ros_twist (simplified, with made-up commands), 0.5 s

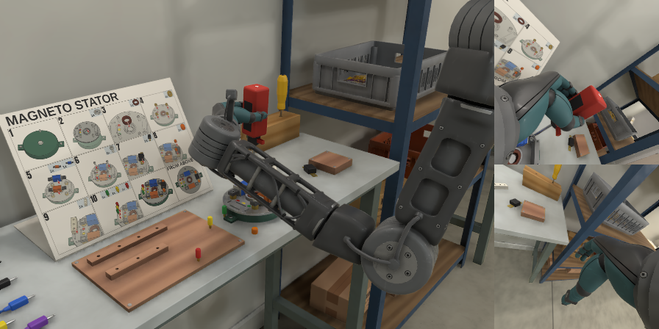R 384 -30 109, 0 0 -100, 100 0 0, 86, tips 15 -4 125, 24 97 125, 6 98 125, -10 40 66. L 467 453 212, 45 -89 -12, -89 -46 3, 35, tips 12 -23 123, 22 -72 126, 5 -74 127, -11 -76 122. Base. Camera -473 733 529, 88 -25 -41, -27 -96 1

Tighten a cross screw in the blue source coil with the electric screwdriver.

right_twist: {linear: {x: 0.000, y: 0.000, z: 0.000}, angular: {x: 0.00, y: 0.00, z: 0.00}}
right_gripper: {position: 0.086}
right_thumb: {thumb_x: 0.000, thumb_y: 0.000, thumb_z: 0.000}
right_index: {index_x: 0.000, index_y: 0.000, index_z: 0.000}
right_middle: {middle_x: 0.000, middle_y: 0.000, middle_z: 0.000}
right_ring: {ring_x: 0.000, ring_y: 0.000, ring_z: 0.000}
left_twist: {linear: {x: 0.000, y: 0.000, z: 0.000}, angular: {x: 0.00, y: 0.00, z: 0.00}}
left_gripper: {position: 0.021}
left_thumb: {thumb_x: 0.000, thumb_y: 0.000, thumb_z: 0.000}
left_index: {index_x: 0.000, index_y: 0.000, index_z: 0.000}
left_middle: {middle_x: 0.000, middle_y: 0.000, middle_z: 0.000}
left_ring: {ring_x: 0.000, ring_y: 0.000, ring_z: 0.000}
cmd_vel: {linear: {x: 0.000, y: 0.000}, angular: {z: 0.000}}
